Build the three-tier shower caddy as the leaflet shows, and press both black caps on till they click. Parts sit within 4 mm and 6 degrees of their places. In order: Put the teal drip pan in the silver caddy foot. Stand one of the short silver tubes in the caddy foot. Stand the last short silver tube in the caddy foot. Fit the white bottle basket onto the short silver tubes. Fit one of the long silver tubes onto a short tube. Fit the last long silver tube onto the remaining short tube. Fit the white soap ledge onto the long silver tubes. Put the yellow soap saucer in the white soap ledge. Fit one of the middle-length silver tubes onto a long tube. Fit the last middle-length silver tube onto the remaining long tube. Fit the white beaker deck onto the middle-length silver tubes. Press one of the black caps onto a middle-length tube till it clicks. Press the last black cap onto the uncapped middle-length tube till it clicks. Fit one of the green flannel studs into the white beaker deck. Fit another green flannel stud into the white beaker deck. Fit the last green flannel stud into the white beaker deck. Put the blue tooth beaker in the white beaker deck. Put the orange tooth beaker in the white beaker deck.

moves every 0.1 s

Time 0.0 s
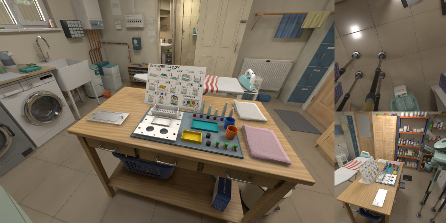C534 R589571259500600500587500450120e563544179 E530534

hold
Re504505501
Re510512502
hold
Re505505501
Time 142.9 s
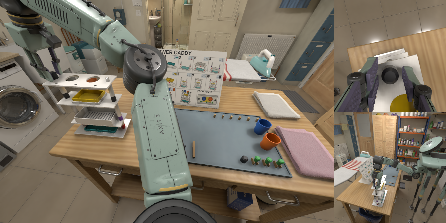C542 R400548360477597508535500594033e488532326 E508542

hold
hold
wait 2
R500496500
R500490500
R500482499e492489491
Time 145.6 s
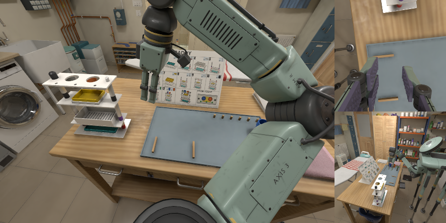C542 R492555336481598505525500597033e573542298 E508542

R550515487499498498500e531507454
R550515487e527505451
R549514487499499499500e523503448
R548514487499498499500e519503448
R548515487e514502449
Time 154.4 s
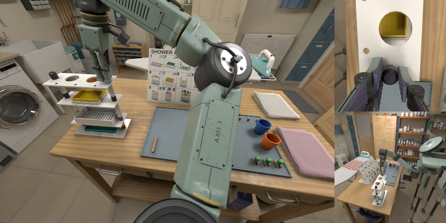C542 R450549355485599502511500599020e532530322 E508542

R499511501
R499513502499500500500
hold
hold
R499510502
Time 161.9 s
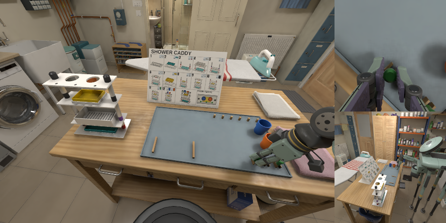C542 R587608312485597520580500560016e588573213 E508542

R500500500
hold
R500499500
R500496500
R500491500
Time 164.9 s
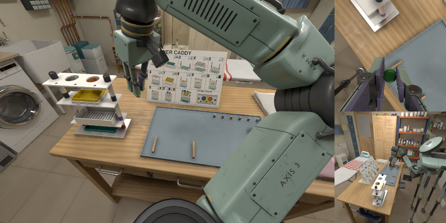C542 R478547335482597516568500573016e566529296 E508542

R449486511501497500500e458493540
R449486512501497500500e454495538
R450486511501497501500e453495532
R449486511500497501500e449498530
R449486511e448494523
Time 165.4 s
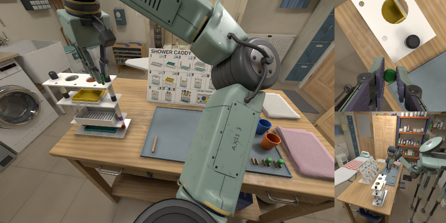C542 R450539341481597515564501577016e540526315 E508542

R448486512501498500500e446496520
R450487511501497501500e446499517
R449490511501497501500e448497510
R449492512501498501500e449493503
R449495512501498501500e450494499
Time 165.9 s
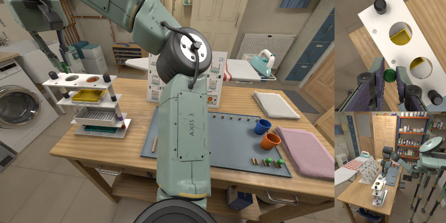C542 R422533347481597514561501579016e510524322 E508542

R454500511501498501500
R463507509502498501500
R474512507502498501500
R486513505
R495511503
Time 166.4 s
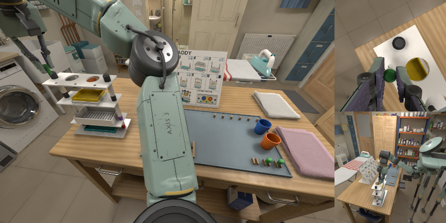C542 R407538351480597515558500581016e494525323 E508542

R499508501500500500500
R500504500
hold
hold
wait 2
R501504500
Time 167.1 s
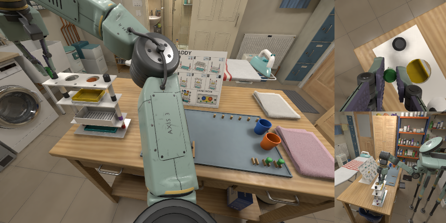C542 R407539351480597514558500581016e494526323 E508542

R501507500
R500509501
R500510500
R500509500
R500507500
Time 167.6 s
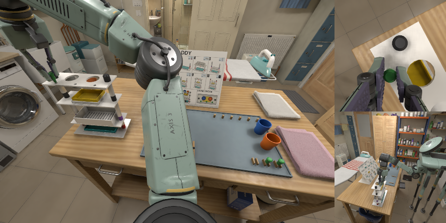C542 R407544351480597514558500581016e496529325 E508542

R500506500
R500507500e504500501
R500506500
R500505500500500500512
R500504500
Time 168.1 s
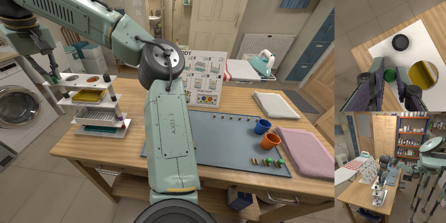C542 R407548351480597515558500581018e498530326 E508542

hold
hold
hold
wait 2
R500496500
R500490500
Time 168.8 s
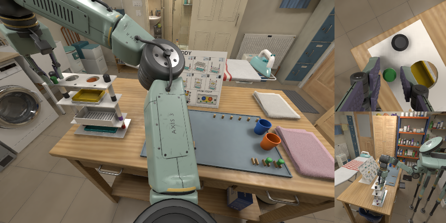C542 R407547351480597514558500581028e498530326 E508542

R501481499
R505474499
R519474496500501500500
R534479493500502500500e527489494
R545490491500502500500e543494497
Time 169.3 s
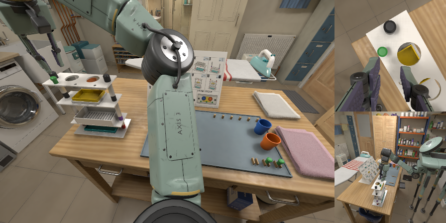C542 R417535349480597515560500580028e502525323 E508542

R551501489500502500500e551502500
R553510489499503500500e553509500
R552514489499503499500e552513498
R552516489499502499500e551515496
R552517489499502499500e550518494
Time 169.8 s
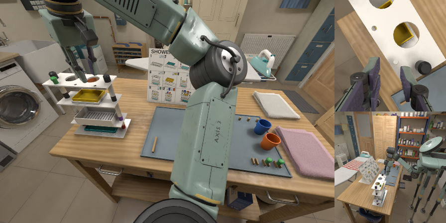C542 R445541343480597516563500578028e530529322 E508542

R552518489499503499500e549520491
R552519489e547521488
R550518489499502499500e546521484
R550518489499503500500e548513473
R551518489499503500500e549512467
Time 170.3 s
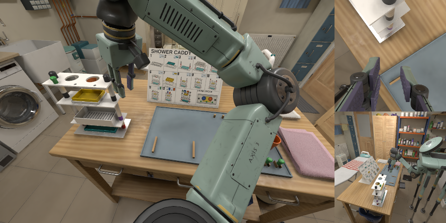C542 R473550337481597517567500574028e556539313 E508542

R552518489499502499500e547509460
R551519489499502499500e545507453
R551518489499502499500e541509451
R550517489499502500500e536513451
R550518490499503500500e532513448
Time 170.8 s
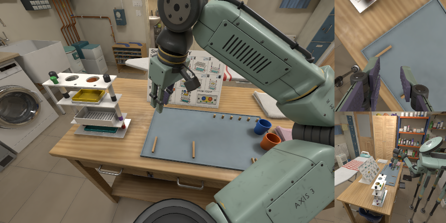C542 R501560331482597518570500572028e580545288 E508542

R550518489e527510443
R550517489500502499500e521508441
R550517489500503499500e516509442
R551517489e512508441
R551518489499502500500e508511447
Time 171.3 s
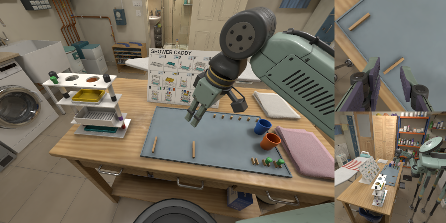C542 R528570325483597518573500569028e591551257 E508542

R551518489499503500500e504511448
R550517490500503499500e502515456
R551517489500503499500e498510456
R550517489500502499500e496508460
R552518489500503499509e496513467
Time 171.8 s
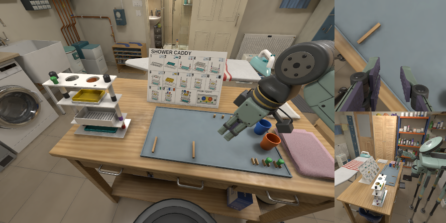C542 R555580319483597519576501565028e592558232 E508542

R551518489e495511471
R550518490500502499500e493504472
R550518490500503499500e494506478
R550520489500503499500e496513484
R547520490500503499500e498516489
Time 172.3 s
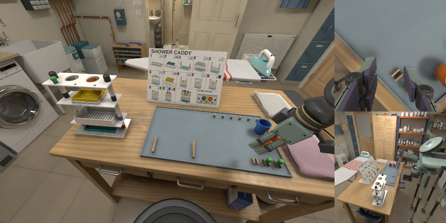C542 R582590313484597520579501562037e589564218 E508542

R542519492e499514493
R533518493500502499500
R524516495
R514511498
R507508499
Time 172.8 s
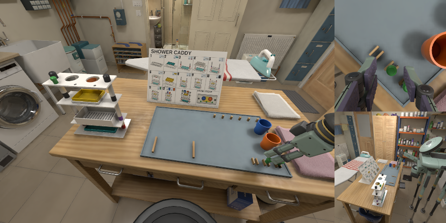C542 R596598310485597520580500560037e589571216 E508542

R503504500
R501502500
hold
hold
hold
R500504501
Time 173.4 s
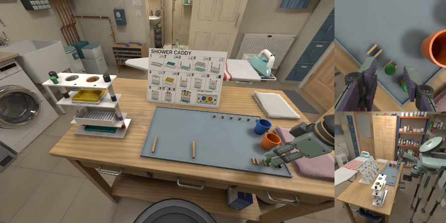C542 R597599310485597520580500560037e589572215 E508542

R500509501500501500500
R500515500
R500518500e499508497
R500516500e499504498
R500510500500500500474e500504498
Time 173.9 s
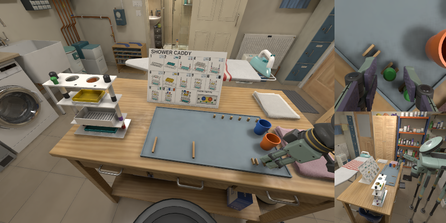C542 R597607310485597520581500559037e588576214 E508542

R500505500
R500502500
hold
hold
hold
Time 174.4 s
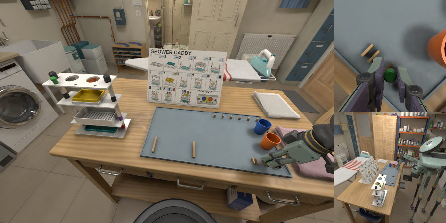C542 R597608310485597520581500559017e588577214 E508542

R500496500
R499491500
R497483501500500500490
R493477502500499500500
R481473504500498500500e501482505
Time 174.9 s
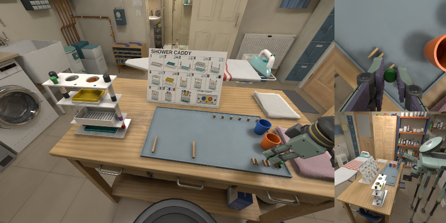C542 R594600311485597520580500560016e589573215 E508542

R469472507499497500500e502479509
R460473509500496500500e502480511
R456475510500495501500e503483514
R454478511500495501500e503483515
R452479512500495501500e503482517
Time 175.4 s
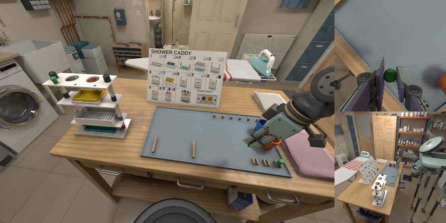C542 R571586316484597518575500566016e590563221 E508542

R452480511500496501500e502481519
R451480511500495501500e502481522
R452481511500495501500e501479524
R452481511500495501500e499477527
R451481511500495501500e498477529
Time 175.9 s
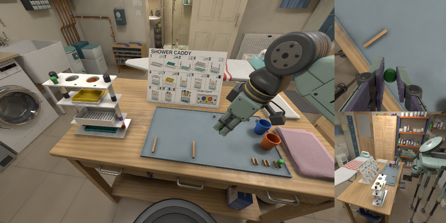C542 R545575322483597516569500572016e590550234 E508542

R452482511501495501500e496478530
R451481512501495501500e494476532
R452481512500496501500e495482540
R452480512500496501500e494487546
R451481512500495500500e492490551
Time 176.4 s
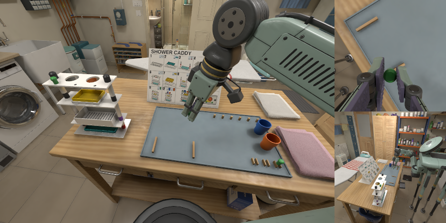C542 R519565328481597515563500578016e587539254 E508542

R451481511500495500500e489493553
R452481511500495501500e486496556
R452481511501495501500e481492551
R452481511501495500500e475491551
R452481510500496500500e471490548
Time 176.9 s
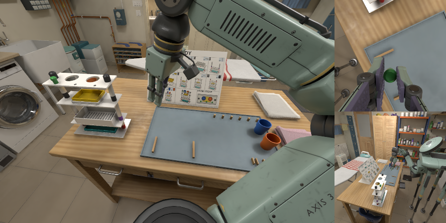C542 R492554334480597513555500583016e577534283 E508542

R451481511500496501500e467492548
R453482511501495501500e465491542
R452482511501495501500e461494542
R452481511501496500500e457493539
R452482511500496500500e454496537
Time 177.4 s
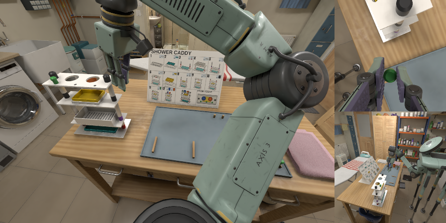C542 R466544340479597511548500588016e556529307 E508542

R452482511500495501500e453493529
R451482511501495501500e453490521
R451483511501495501500e449495522
R450486511501495501500e448497520
R451491512501496500500e451495513
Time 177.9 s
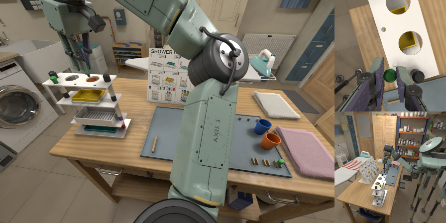C542 R439535346478597509539501592016e528526320 E508542

R456496511501496500500e458494507
R465503508501497501500e470499505
R475511506501498501500e482504505
R486513505501498501500e494506505
R495510502
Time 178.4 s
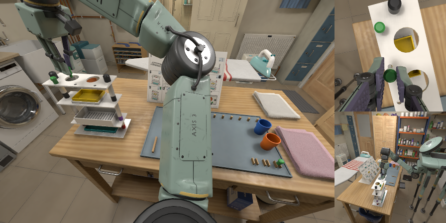C542 R424539349477597508535500594016e513526323 E508542

R499506500
R500504500
hold
hold
hold
R500503500
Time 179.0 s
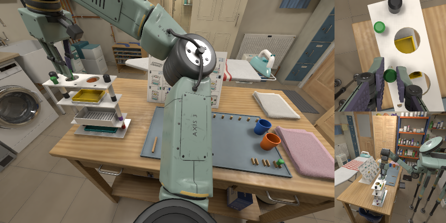C542 R424540349477597509535500594016e514527324 E508542

R500506500
R500509501
R500509500
R500508500
R500506500
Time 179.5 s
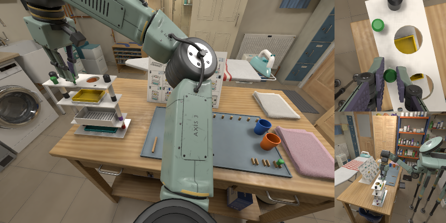C542 R424544349477597509535500594016e515529325 E508542

R500506500
R500507500
R500507500
R500505500500500500512
R500503500
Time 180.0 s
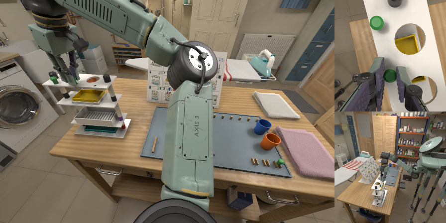C542 R424547349477597509535500594017e516531326 E508542

hold
hold
R500500500
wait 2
R500496500
R501490500
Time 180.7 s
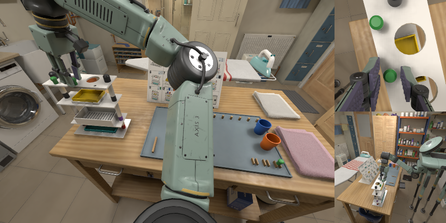C542 R424547349477597509535500594028e516531326 E508542

R502481499e496489493
R507476498500501500500e498486491
R523479494500502500500e514490491
R539489491500504500500e533497492
R550499490500505500500e546504492
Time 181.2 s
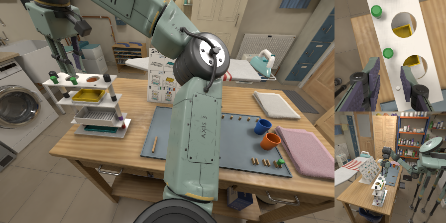C542 R434538347477597510538500593028e522526322 E508542

R552507489500505500500e549510491
R553513488499504500500e550514489
R553516488499504499500e549517487
R553517488499505499500e547519485
R552518489499505499500e545521482
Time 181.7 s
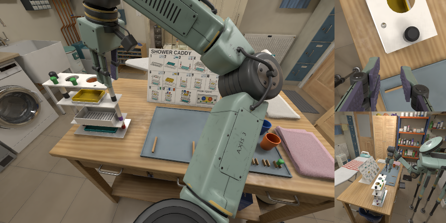C542 R462544341477597512546500589028e549534316 E508542

R552518489499505499500e544523480
R551518489499504500500e544517471
R550518488499504500500e544512462
R551518488499505499500e541509455
R552518489499505499500e539509450
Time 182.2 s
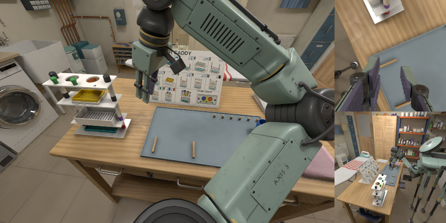C542 R490554335479597514554500584028e573543298 E508542

R551517489499504499500e534507446
R552518488499504499500e530510446
R551518488500505500500e525511445
R551518489500505500500e520508442
R552517489500505499500e515507441
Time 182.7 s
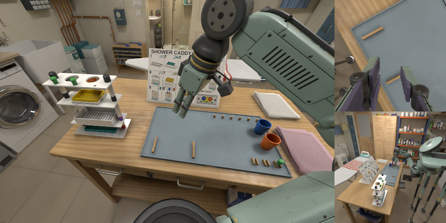C542 R518564329480597515561500579028e589549267 E508542

R550517489499504499500e509505443
R550517489499504500500e506509448
R551517488500505500500e502508450
R551517488500505499500e500510456
R551518489500505499500e497507459
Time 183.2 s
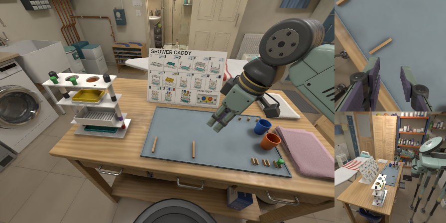C542 R545573322481597517567501574028e592554239 E508542

R551518489500505499500e495505462
R552518488500505499500e496511468
R550517489500504499508e497514476
R550518490500504499500e493502475
R551518489500505499500e493501477
